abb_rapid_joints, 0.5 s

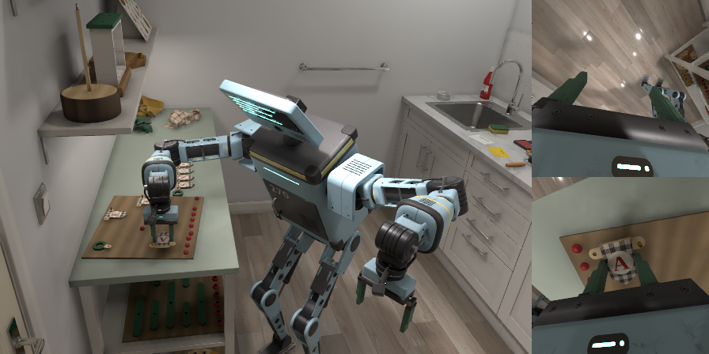R joints 110 41 -81 98 85 -96 5, 528 -210 54, 0 -1 -100, 78 -63 1, 47. L joints 17 114 12 85 114 -92 0, 428 579 214, 0 0 -100, 0 -100 0, 110. Torso joints 396. Base. Camera 1192 918 977, -64 -61 -47, -71 71 4
T_ROB_R: MoveAbsJ [110.3,40.9,-80.7,98.3,84.8,-95.6,5.4], vmax, fine, tool0;
T_ROB_R: g_MoveTo 46.7;
T_ROB_L: MoveAbsJ [16.9,114.1,11.7,85.3,113.5,-91.8,0.5], vmax, fine, tool0;
T_ROB_L: g_MoveTo 110.0;
Set_torso [395.8];
Set_base [0.0,0.0,0.0];

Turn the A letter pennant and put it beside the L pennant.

T_ROB_R: MoveAbsJ [110.8,41.0,-80.2,98.2,85.3,-96.3,5.3], vmax, fine, tool0;
T_ROB_R: g_MoveTo 37.1;
T_ROB_L: MoveAbsJ [17.0,114.2,11.8,85.5,113.6,-91.8,0.7], vmax, fine, tool0;
Set_base [-0.1,-2.2,-0.1];
